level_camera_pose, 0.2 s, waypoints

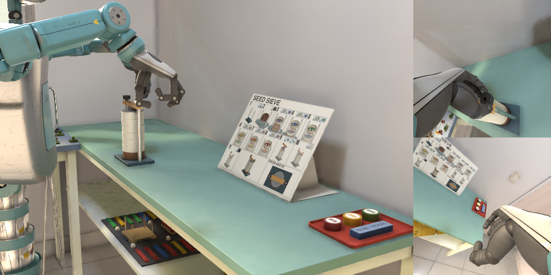R -107 174 1098, 0 100 1, 97 0 25, 21, tips 16 21 106, 17 72 107, 6 44 74. L -244 231 1837, 1 100 1, -29 1 -96, 25, tips 15 -27 124, 24 -68 125, 6 -67 125. Base. Camera 1273, 0 21 98, 100 0 0
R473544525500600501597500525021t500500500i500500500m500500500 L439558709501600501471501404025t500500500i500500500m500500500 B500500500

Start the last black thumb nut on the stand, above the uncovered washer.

R473543525500600500597500525022t500499501i499500500 L435556711500600501472501404010t501489497i499507498m500504498
